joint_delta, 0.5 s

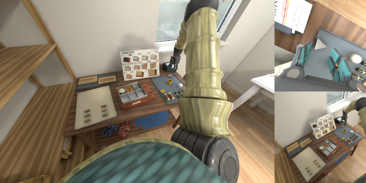R joints 133 34 -35 75 8 -50 47, 645 -832 102, 0 0 -100, -99 15 0, 60. Torso joints 582. Head -33 46. Camera 118 -43 652, 59 -38 -72, -54 -84 0

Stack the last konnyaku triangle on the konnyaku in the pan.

R455517525495509536500500 E501500
